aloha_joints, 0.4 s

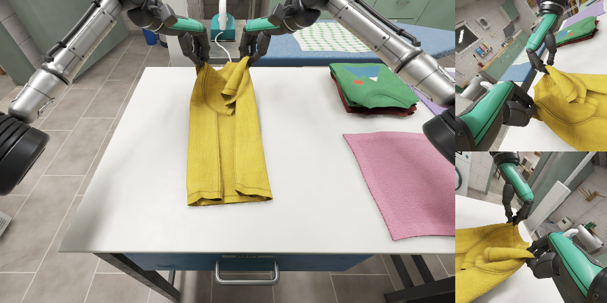R joints 85 23 -61 58 82 -58 -16, 697 -61 992, 8 16 -98, 71 69 17, 0, tips 17 49 120, 26 55 125, 4 56 125, -13 51 122, -27 53 109. L joints 78 20 -45 59 71 -66 -21, 694 73 992, 8 -16 -98, -69 71 -17, 0, tips 18 -49 121, 18 -60 126, 3 -52 124, -12 -51 122, -27 -52 110. Torso joints 235. Base. Head 0 42. Camera 141 0 1282, 65 0 -76, 0 -100 0
[1.353, 0.343, -0.783, 1.030, 1.242, -1.156, -0.368, 0.00, 0.018, -0.049, 0.121, 0.018, -0.060, 0.126, 0.003, -0.052, 0.124, -0.012, -0.051, 0.122, -0.027, -0.052, 0.110, 1.477, 0.400, -1.066, 1.020, 1.434, -1.020, -0.286, 0.00, 0.017, 0.049, 0.120, 0.026, 0.055, 0.125, 0.004, 0.056, 0.125, -0.013, 0.051, 0.122, -0.027, 0.053, 0.109, 0.235, 0.000, 0.000, 0.000, -0.002, 0.734]

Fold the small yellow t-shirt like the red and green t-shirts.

[1.362, 0.311, -0.790, 0.962, 1.240, -1.143, -0.400, 0.00, 0.020, -0.074, 0.105, 0.020, -0.036, 0.116, 0.004, -0.046, 0.120, -0.012, -0.051, 0.122, -0.027, -0.052, 0.110, 1.472, 0.374, -1.069, 0.974, 1.432, -1.015, -0.310, 0.00, 0.020, 0.074, 0.105, 0.020, 0.037, 0.116, 0.005, 0.045, 0.120, -0.013, 0.050, 0.122, -0.027, 0.053, 0.109, 0.235, 0.000, 0.000, 0.000, -0.003, 0.734]
